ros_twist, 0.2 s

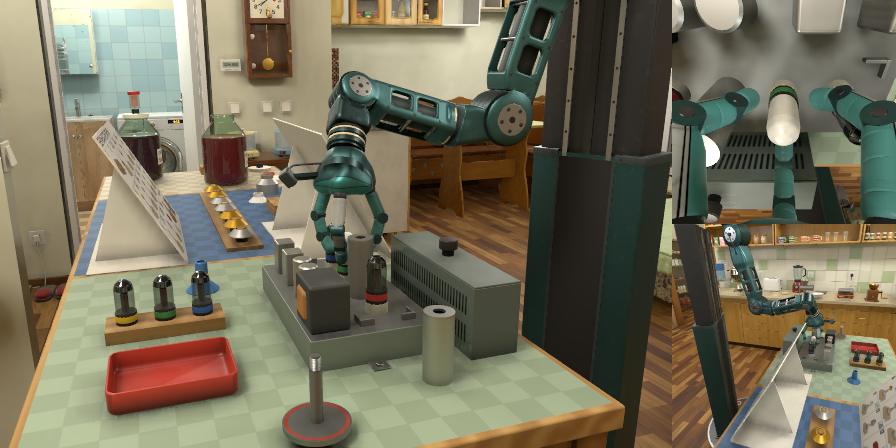R 453 -106 942, 0 0 -100, -78 -63 0, 51, tips 0 -33 153, 29 17 152, -29 17 152. Base. Camera 1023 585 1215, -60 -76 -25, -78 63 -2

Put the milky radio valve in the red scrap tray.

twist: {linear: {x: 0.000, y: 0.000, z: 0.000}, angular: {x: 0.00, y: 0.00, z: 0.00}}
gripper: {position: 0.049}
thumb: {thumb_x: 0.000, thumb_y: 0.015, thumb_z: 0.000}
index: {index_x: -0.009, index_y: -0.005, index_z: 0.000}
middle: {middle_x: 0.012, middle_y: -0.006, middle_z: 0.000}
cmd_vel: {linear: {x: 0.000, y: 0.000}, angular: {z: 0.00}}
